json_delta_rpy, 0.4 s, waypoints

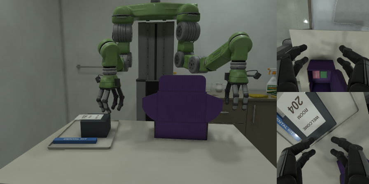R 526 -162 121, -1 1 -100, -86 51 1, 41, tips 18 -28 146, 18 28 147, -18 28 147, -18 -28 147. L 482 367 143, 0 0 -100, 100 0 0, 80, tips 18 48 147, 18 -48 147, -18 -48 147, -18 48 147. Base. Camera 1366 74 341, -98 -13 -17, -13 99 0

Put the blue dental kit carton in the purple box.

{"right": {"position": {"x": 76.8, "y": -105.6, "z": -2.8}, "rotation": {"roll": -0.1, "pitch": -0.3, "yaw": 24.8}, "grip": 0.33, "thumb": {"thumb_x": 0.0, "thumb_y": -0.2, "thumb_z": 0.1}, "index": {"index_x": 0.0, "index_y": 0.5, "index_z": -0.2}, "middle": {"middle_x": 0.0, "middle_y": 0.0, "middle_z": -0.2}, "ring": {"ring_x": 0.0, "ring_y": -0.3, "ring_z": 0.3}}, "left": {"position": {"x": -0.2, "y": 0.0, "z": -0.4}, "thumb": {"thumb_x": 0.0, "thumb_y": 0.6, "thumb_z": 0.0}, "index": {"index_x": 0.0, "index_y": -0.4, "index_z": 0.0}, "middle": {"middle_x": 0.0, "middle_y": -0.4, "middle_z": 0.0}, "ring": {"ring_x": 0.0, "ring_y": 0.4, "ring_z": 0.0}}}
